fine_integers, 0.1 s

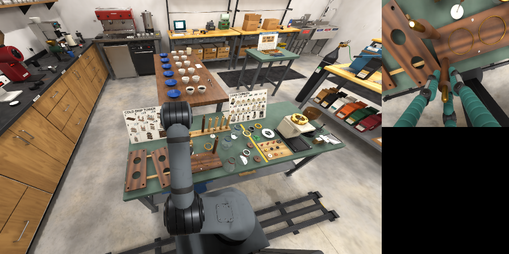R 425 115 179, 0 1 -100, 40 -92 -1, 25. Base. Camera 17 151 946, 66 -16 -73, -23 -97 0
42492,11541,17898,-30669,-6450,-101,2464,0,0,0

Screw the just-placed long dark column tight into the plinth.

42742,11283,17912,-31156,-3758,-235,1488,1,-2,0
